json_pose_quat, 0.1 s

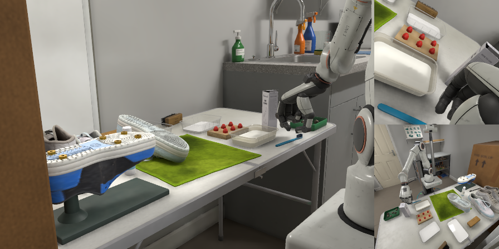R 443 -367 729, 1 1 -100, 96 -26 1, 9, tips 24 45 155, 25 89 157, 9 62 105, -14 57 94, -30 55 85. Base. Camera -112 767 1072, 66 -71 -24, -74 -67 -3
{"arm": {"position": [0.443, -0.367, 0.729], "rotation": [0.003, -0.795, -0.607, -0.008], "gripper": 0.009, "thumb": [0.024, 0.045, 0.155], "index": [0.025, 0.089, 0.157], "middle": [0.009, 0.062, 0.105], "ring": [-0.014, 0.057, 0.094], "little": [-0.030, 0.055, 0.085]}, "base": [0.000, 0.000, 0.000]}

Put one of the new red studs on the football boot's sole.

{"arm": {"position": [0.442, -0.366, 0.750], "rotation": [0.004, -0.794, -0.607, -0.008], "gripper": 0.008, "thumb": [0.024, 0.045, 0.154], "index": [0.025, 0.088, 0.157], "middle": [0.009, 0.062, 0.106], "ring": [-0.014, 0.057, 0.093]}}
